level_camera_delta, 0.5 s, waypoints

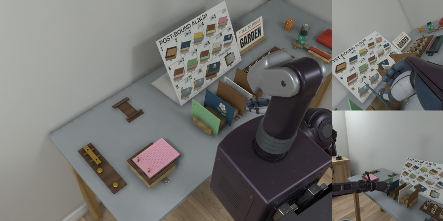R 304 939 814, -89 29 35, 37 3 93, 14, tips 12 26 104, 18 53 105, 3 53 105, -11 54 102, -23 55 92. Base. Camera 1895, 0 77 64, 100 0 0

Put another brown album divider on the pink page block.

R532531535494540489501t500500500m499500500l500500500 B500500500
